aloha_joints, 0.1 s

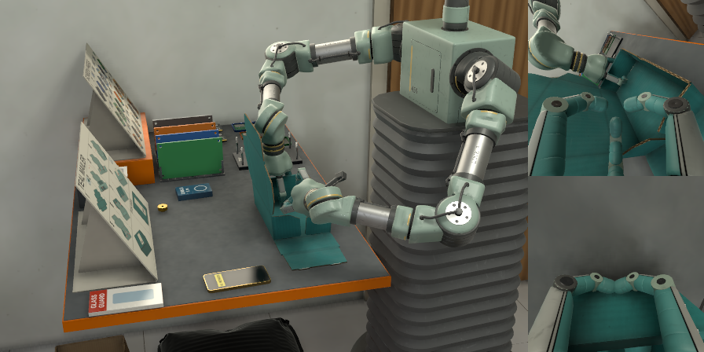R joints 83 27 -108 96 -122 90 78, 466 -134 6, -9 -7 -99, -83 55 4, 5, tips 0 -9 129, 6 1 128, -14 10 131. L joints 37 38 -42 92 -85 76 146, 472 69 111, -6 -95 -31, -86 20 -48, 25, tips 0 21 132, 18 -10 133, -18 -11 132. Torso joints 421. Base. Camera 993 1624 887, -24 -88 -40, -96 28 -3
[0.637, 0.665, -0.729, 1.600, -1.478, 1.330, 2.552, 0.18, 0.000, 0.021, 0.132, 0.018, -0.010, 0.133, -0.018, -0.011, 0.132, 1.442, 0.467, -1.881, 1.677, -2.133, 1.566, 1.362, 0.04, 0.000, -0.009, 0.129, 0.006, 0.001, 0.128, -0.014, 0.010, 0.131, 0.421, 0.000, 0.000, 0.000]

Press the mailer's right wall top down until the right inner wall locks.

[0.621, 0.660, -0.734, 1.572, -1.475, 1.329, 2.513, 0.18, 0.000, 0.021, 0.132, 0.018, -0.010, 0.133, -0.018, -0.011, 0.133, 1.435, 0.457, -1.890, 1.669, -2.137, 1.567, 1.361, 0.03, 0.000, 0.006, 0.119, -0.011, -0.007, 0.111, 0.011, -0.006, 0.108, 0.421, 0.000, 0.000, 0.000]
